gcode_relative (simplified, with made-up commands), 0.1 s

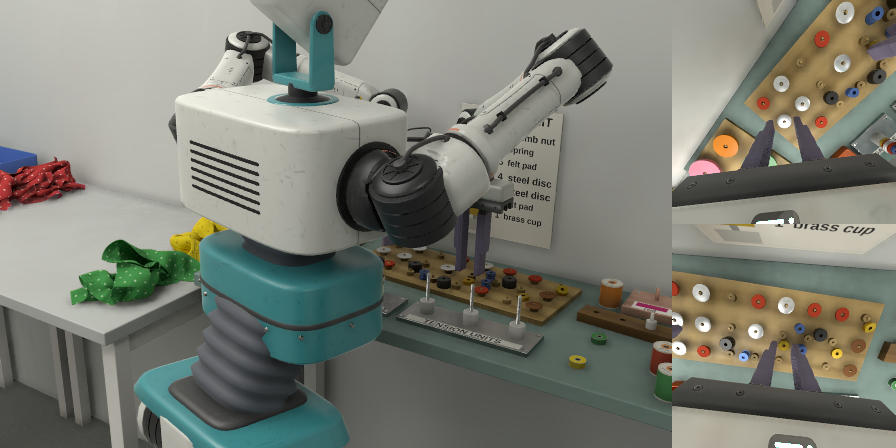R 441 -16 45, 0 0 -100, 19 -98 0, 26. L 423 190 51, 0 0 -100, -46 -89 0, 37. Base. Camera -616 -873 585, 62 72 -33, 76 -65 0

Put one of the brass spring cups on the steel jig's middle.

T1 G91 G1 X-0.1 Y0.0 Z-6.3
